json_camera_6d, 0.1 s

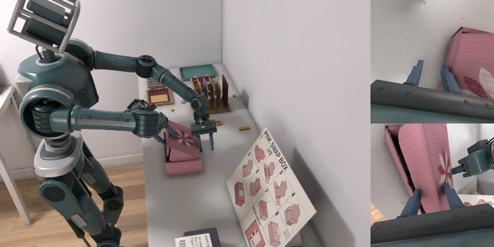R -68 67 1513, 62 62 49, 78 -55 -29, 51. L 95 110 1549, 16 96 24, -99 16 2, 40. Base. Camera 1027, -6 -83 -56
{"right": {"position": [-0.068, 0.067, 1.513], "rotation": [-0.090, -0.557, 0.825, 0.781, -0.553, -0.289], "gripper": 0.051}, "left": {"position": [0.095, 0.110, 1.549], "rotation": [0.024, 0.243, -0.970, -0.987, 0.163, 0.016], "gripper": 0.040}, "base": [0.000, 0.000, 0.000]}

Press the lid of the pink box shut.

{"right": {"position": [-0.069, 0.077, 1.519], "rotation": [-0.081, -0.564, 0.822, 0.779, -0.551, -0.301], "gripper": 0.049}, "left": {"position": [0.094, 0.111, 1.549], "rotation": [0.025, 0.243, -0.970, -0.987, 0.162, 0.015], "gripper": 0.040}, "base": [0.000, 0.000, 0.000]}
